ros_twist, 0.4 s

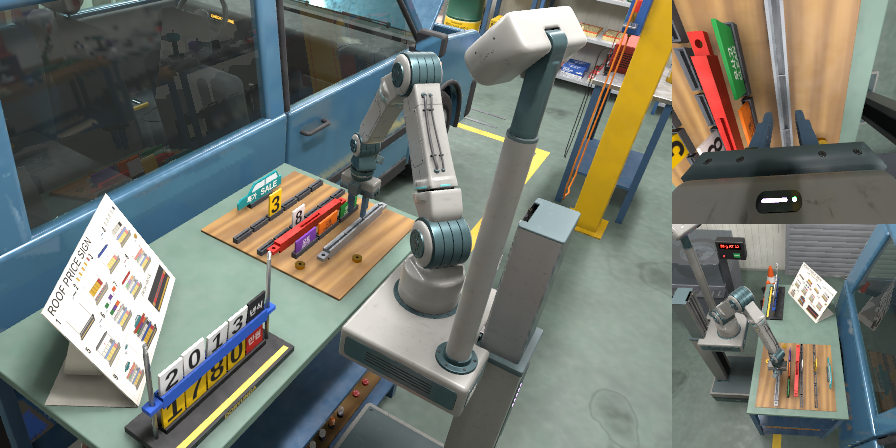R 417 -279 936, 0 0 -100, -100 1 0, 32. Base. Camera -256 1067 1905, 40 -72 -56, -84 -53 9

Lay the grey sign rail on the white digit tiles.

twist: {linear: {x: 0.000, y: 0.000, z: -0.070}, angular: {x: 0.00, y: 0.00, z: 0.00}}
gripper: {position: 0.032}
cmd_vel: {linear: {x: 0.000, y: 0.000}, angular: {z: 0.000}}
